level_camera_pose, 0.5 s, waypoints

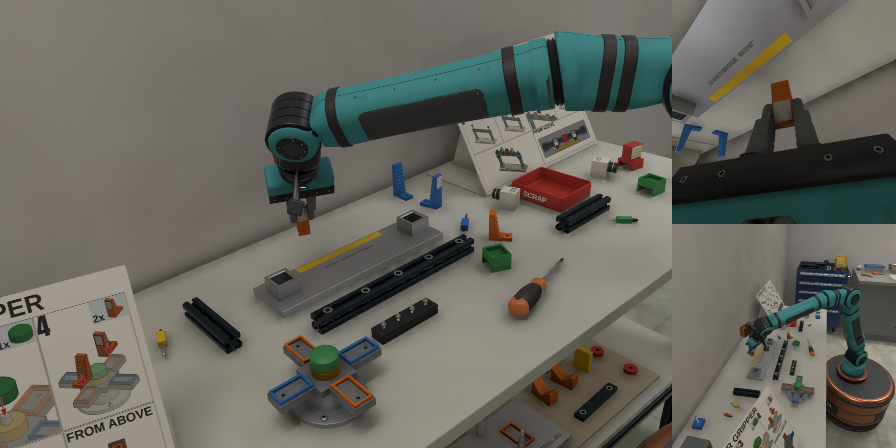R -107 497 988, -9 88 46, -98 0 -19, 21. Camera 620, -4 47 88, 100 9 0
R473624497491588546402500481021

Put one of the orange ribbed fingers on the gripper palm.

R476623439476589539416500446000
